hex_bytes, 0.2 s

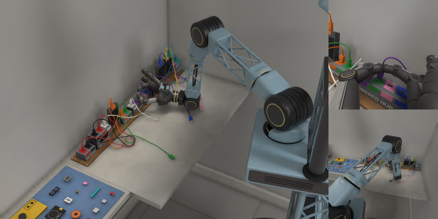R -154 1376 1935, -98 -8 15, 17 -21 96, 0, tips 0 -12 159, 30 116 164, 0 7 161, -30 114 165. Base. Camera 2290, -1 61 79, 100 2 0

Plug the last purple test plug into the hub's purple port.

82380C7FF800800800FFF8008008008008107F18008008008008137EF800800800
